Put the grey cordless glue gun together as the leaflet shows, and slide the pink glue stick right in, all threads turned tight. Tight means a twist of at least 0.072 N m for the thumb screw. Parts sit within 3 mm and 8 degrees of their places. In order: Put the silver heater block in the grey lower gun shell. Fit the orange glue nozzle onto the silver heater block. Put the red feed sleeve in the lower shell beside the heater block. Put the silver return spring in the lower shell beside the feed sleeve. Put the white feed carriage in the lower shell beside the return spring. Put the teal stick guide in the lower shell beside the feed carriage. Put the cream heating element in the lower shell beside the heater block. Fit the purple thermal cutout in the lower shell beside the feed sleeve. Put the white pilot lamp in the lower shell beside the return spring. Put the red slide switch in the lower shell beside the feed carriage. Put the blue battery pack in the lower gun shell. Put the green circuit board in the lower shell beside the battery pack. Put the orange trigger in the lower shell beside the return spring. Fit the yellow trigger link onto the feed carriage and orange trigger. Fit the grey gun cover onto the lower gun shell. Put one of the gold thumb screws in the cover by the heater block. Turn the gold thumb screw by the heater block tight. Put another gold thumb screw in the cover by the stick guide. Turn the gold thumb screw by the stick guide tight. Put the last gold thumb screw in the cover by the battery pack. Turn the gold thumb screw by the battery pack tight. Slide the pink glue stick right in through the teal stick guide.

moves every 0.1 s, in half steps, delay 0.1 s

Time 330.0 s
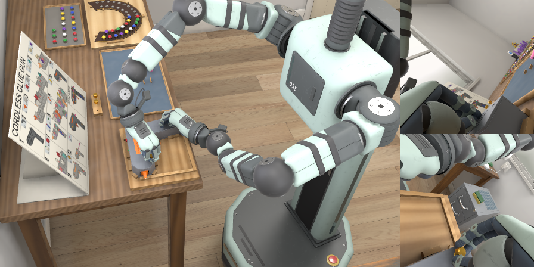C547 R477758468499600501562501421007t511530604i520549606m506549605r492534553e502676531 L487760502440568543555574460000t512460602i519457606m503458606r489461602e553713415

R500500500500620502500r500500498e510462552
R500500500500620502500t503511496r500500498
R500500500500618500500
R500500500500616500500i498494498r500500498
R502500500500614502500
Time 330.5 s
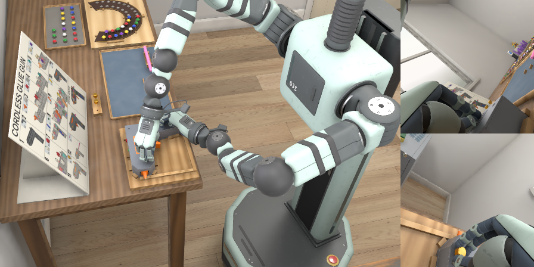C547 R477758468501600502460502408006t512530604i521549605m505548605r492534550e505665541 L487760502440568543555574460000t512460602i519457606m503458606r489461602e553713415

R500500498500614502500
R500500498500614500500t502510497r500501499
R500500500500616500500
R500500500500620500500
R500500500502604502500
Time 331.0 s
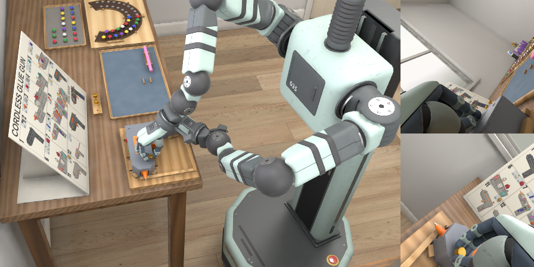C547 R477758468501600501401501486006t512530604i520549606m504548605r492534548e513663517 L487760502440568543555574460000t512460601i519457606m503458606r489461602e553713416

R502500502500580502500m501497499r500501499
R502500502500548500500
R502500502500520500500
hold
hold
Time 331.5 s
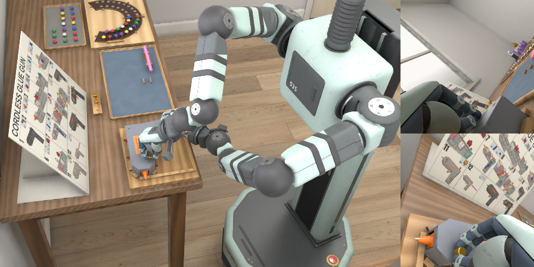C547 R477758467500600501411500545006t512530604i520549606m506549605r492536547e519671502 L487760502440568543555574460000t512460602i519457606m503458606r489461602e553713416

R500500502t502509497m499496498r500501500
Rt501504499i499497499m500498499
Rt500499500i500501500m501500500r500499500
Rm501501500r500499500
Rt500499500i500501500m500501500
Rm500501500
